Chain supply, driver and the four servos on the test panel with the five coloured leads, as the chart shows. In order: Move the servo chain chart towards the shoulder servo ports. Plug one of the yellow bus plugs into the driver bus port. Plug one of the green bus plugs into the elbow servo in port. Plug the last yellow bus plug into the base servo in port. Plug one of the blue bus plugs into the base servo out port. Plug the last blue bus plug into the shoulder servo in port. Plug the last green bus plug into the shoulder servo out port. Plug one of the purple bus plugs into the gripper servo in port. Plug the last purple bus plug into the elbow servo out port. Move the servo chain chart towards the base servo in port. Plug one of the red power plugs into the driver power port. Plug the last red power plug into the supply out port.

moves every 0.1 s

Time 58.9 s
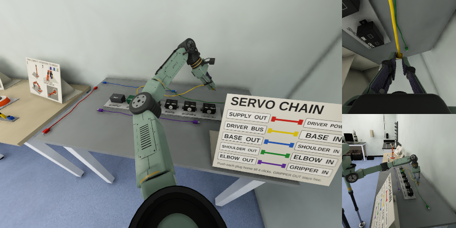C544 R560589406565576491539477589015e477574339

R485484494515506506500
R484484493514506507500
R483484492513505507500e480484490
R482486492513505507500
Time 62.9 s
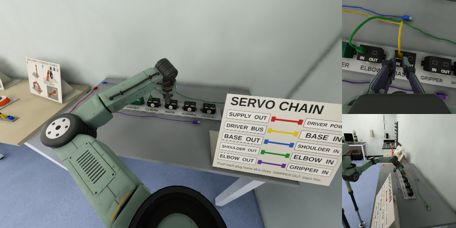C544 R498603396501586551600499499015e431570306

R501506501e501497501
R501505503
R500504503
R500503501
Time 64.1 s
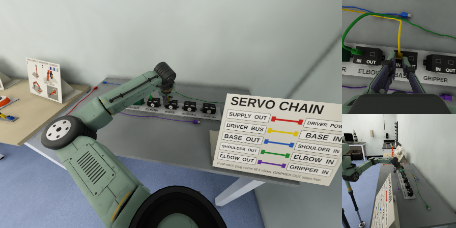C544 R498607397504586551600500492015e430572305

hold
hold
R500503501499503500500
R499504501499505500500
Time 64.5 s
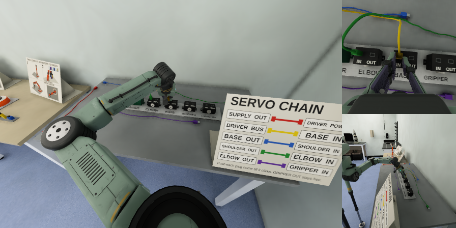C544 R498607397505586551599500489015e430572305

R499507501
R500510501
R500513502
R500514502498501500500
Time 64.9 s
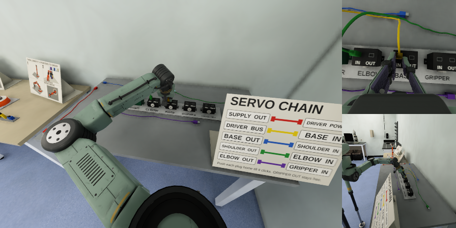C544 R498608397507585552599500488015e430574305

hold
hold
R500504501e501496501
R500499500499500500500
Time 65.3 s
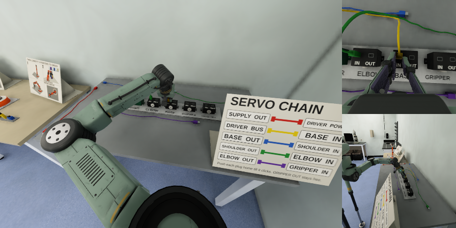C544 R498608397507586551599500487015e429574304

R500498500
hold
hold
R500498500501500500510
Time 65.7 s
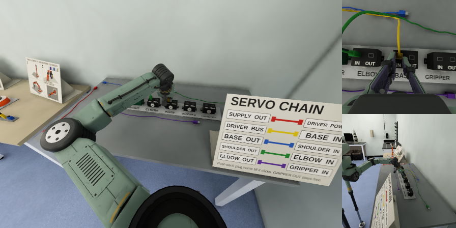C544 R498608397507586551599500487015e430573304

hold
hold
hold
R499490494
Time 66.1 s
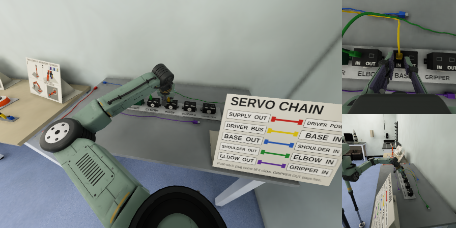C544 R498608397507586551599500487025e429573304

R498471485
R497456481502500500500e495480488
R498451484506500499500e494479485
R499450487509500498500e493483483
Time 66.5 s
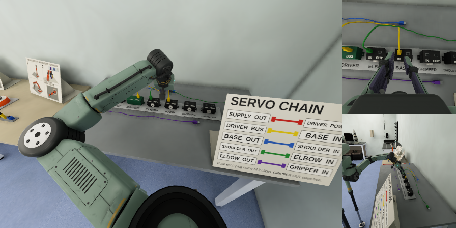C544 R497589390508582557599499487025e427566299

R499448488511500498500e494485484
R498448488511500498500e495485484
R498449489511500498500
R499449489511500498500
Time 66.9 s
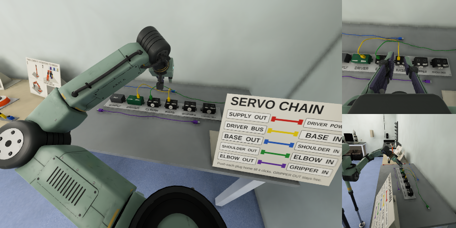C544 R496566384510571570599499487025e425560292

R498449489511500498500e498488488
R498449488511500498500e498487487
R499449488511500498500e499487489
R499460491508500499500e500490493
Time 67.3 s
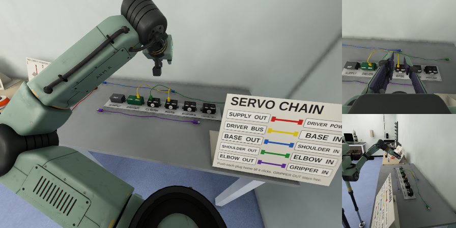C544 R495544379512559580599498487025e424555287

R499482496504500499500e500497497
Re500500499
R500501501
hold
hold
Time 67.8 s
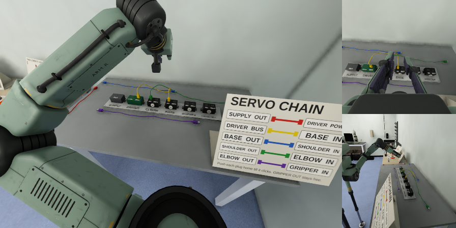C544 R495541379512557581599497487025e424554286

hold
R500501501
hold
R500501500
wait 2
B501501500
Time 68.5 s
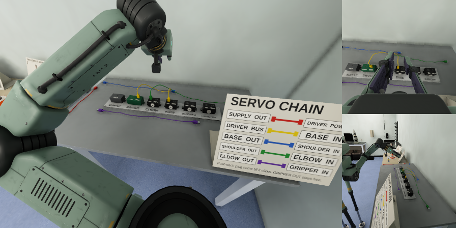C544 R495542379512557581599497487025e424554286

B506505500
B515513500
B525522500
B534529500
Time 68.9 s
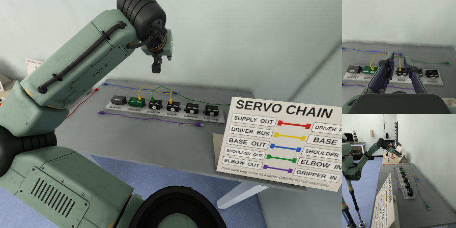C544 R495542379512557581599498487025e423554287

B539533500
B542536500
B541535500
B536531500
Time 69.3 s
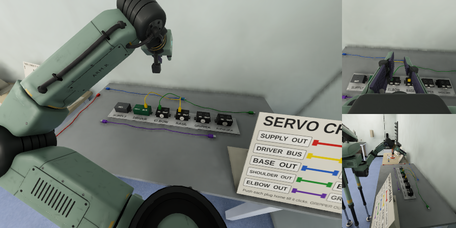C544 R495542379512557581599497487025e424554286

B529525500
B520517500
B510508500
hold
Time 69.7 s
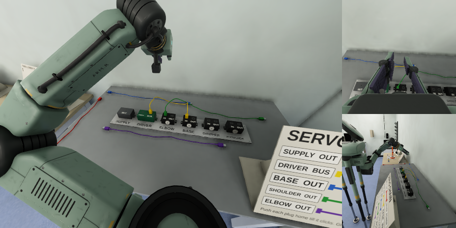C544 R495542379512557581599497487025e424554286

hold
hold
hold
hold
hold
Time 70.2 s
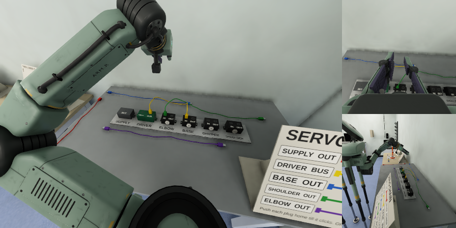C544 R495542379512557581599498487025e424554286

R502503505495498494505
R504507510491496487500
R505511514489496485500
R504513515489496485500
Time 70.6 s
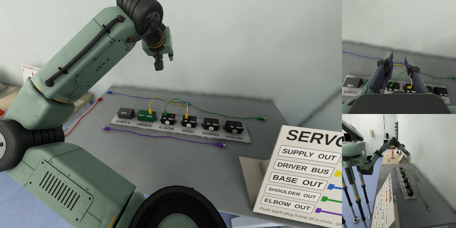C544 R497545382518564575598482492030e425555291

R505515515489495485500
R505516514488495486500e505506513
R504516513488495486500
R504516513488494486500
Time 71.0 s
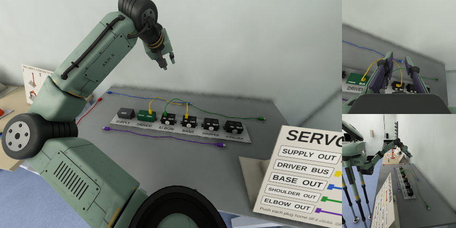C544 R499551389527571564592460505030e428559298

R504516513488494487500
R505516512488494488500
R505517511487494488500
R504517511487494488500
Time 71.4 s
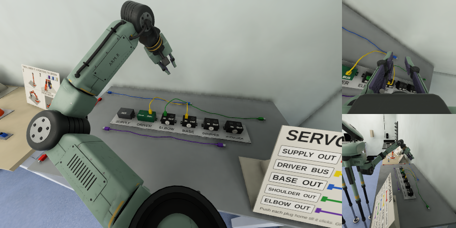C544 R501559394536577553581446522030e431563304

R504517512486494488500e508507513
R504518511486493488500e507507511
R504517510487493489500e507508511
R504518510486494489500e508510512
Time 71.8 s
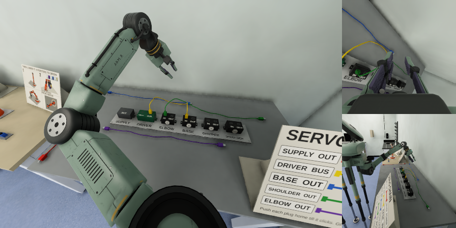C544 R502566399546579540568440542030e434566309

R504518510486494490500
R505519509485493490500
R505518509485493490500
R504518509485494491500
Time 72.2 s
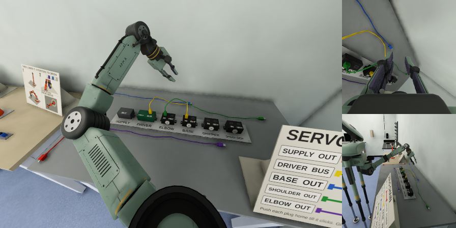C544 R505574403555579527553442561030e438571315

R504520508485494491500
R505520507484494492500
R504519507484494492500
R504519507484494492500e511505511
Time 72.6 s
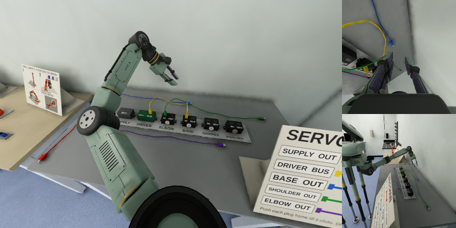C544 R506582406563576514540453578030e443575320

R504519507484494493500e511506509
R504519506484494493500
R505521505483494493500
R505520505483494494500
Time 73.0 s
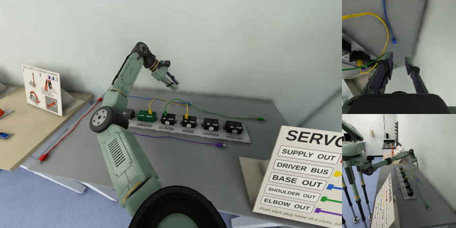C544 R508592409571571501528471591030e449579325

R504520504483495495500
R504520503483495495500
R504519503483495495500
R504520503483495495500
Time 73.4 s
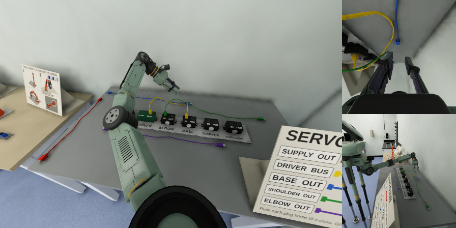C544 R510600411577563489519494598030e456583330

R504520502482496495500
R504520501482497496500
R504516500482497497500
R503513500483497497500
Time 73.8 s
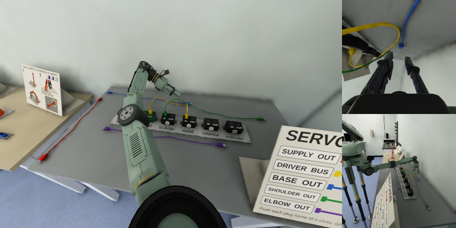C544 R512609411582553477514520597030e467585335

R502506500490498498500
hold
hold
hold
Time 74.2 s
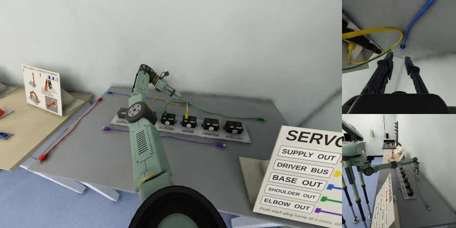C544 R512610411583549474513529595030e472585338

hold
hold
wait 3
R520509497
R538518495499501500500e491520495
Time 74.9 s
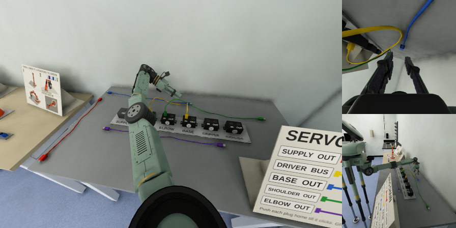C544 R515612411583550474513528595030e471587337

R535520495
R524516496
R512512498
R506511500
